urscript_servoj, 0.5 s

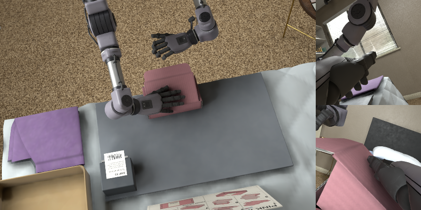R joints 29 -5 43 55 -89 -88, 440 -39 748, -31 37 -88, 10 93 35, 30, tips 55 104 75, 30 144 97, 5 154 102, -20 144 99, -37 90 109. L joints -23 -5 108 73 -83 -78, 239 1 818, -7 -67 -74, -31 72 -62, 0, tips 65 -95 80, 24 -81 105, 5 -84 111, -14 -78 106, -33 -69 91. Torso joints 595. Base. Camera 1270 -67 2216, -49 1 -87, 17 98 -9
servoj([0.5034, -0.0811, 0.7572, 0.9680, -1.5464, -1.5327]) # right
rq_move(176) # right
set_thumb([0.055, 0.104, 0.075]) # right
set_index([0.030, 0.144, 0.097]) # right
set_middle([0.005, 0.154, 0.102]) # right
set_ring([-0.020, 0.144, 0.099]) # right
set_little([-0.037, 0.090, 0.109]) # right
servoj([-0.4016, -0.0959, 1.8918, 1.2701, -1.4537, -1.3652]) # left
rq_move(255) # left
set_thumb([0.065, -0.095, 0.080]) # left
set_index([0.024, -0.081, 0.105]) # left
set_middle([0.005, -0.084, 0.111]) # left
set_ring([-0.014, -0.078, 0.106]) # left
set_little([-0.033, -0.069, 0.091]) # left
set_torso([0.595])
set_base([0.000, 0.000, 0.0000])

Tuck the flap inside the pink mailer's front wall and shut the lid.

servoj([0.4916, -0.0828, 0.7762, 0.9632, -1.5414, -1.5413]) # right
set_thumb([0.056, 0.104, 0.075]) # right
set_index([0.031, 0.144, 0.097]) # right
set_middle([0.005, 0.153, 0.102]) # right
set_ring([-0.020, 0.145, 0.098]) # right
set_little([-0.038, 0.092, 0.108]) # right
servoj([-0.2862, -0.1114, 1.6553, 1.2677, -1.4088, -1.4792]) # left
set_thumb([0.064, -0.096, 0.080]) # left
set_index([0.025, -0.081, 0.105]) # left
set_little([-0.033, -0.068, 0.091]) # left
set_base([0.000, 0.000, -0.0001])
